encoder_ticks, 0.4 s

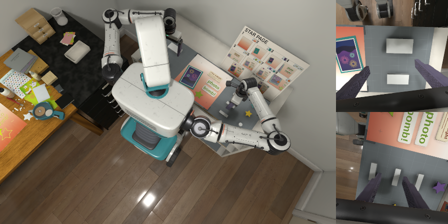R joints 118 75 -123 123 -87 80 -42, 363 -335 77, 0 1 -100, 100 -4 0, 60. L joints 96 41 -86 104 96 -96 67, 444 168 151, 0 0 -100, -4 100 0, 128. Torso joints 324. Base. Camera -201 -217 1152, 27 16 -95, 53 -85 1
3386,2896,643,3444,1056,2961,1573,60,3137,2509,1070,3235,3143,951,2809,128,324,0,0,2048

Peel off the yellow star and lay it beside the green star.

3384,2995,661,3322,1040,3009,1571,60,3137,2509,1069,3236,3142,951,2809,128,324,0,0,2048
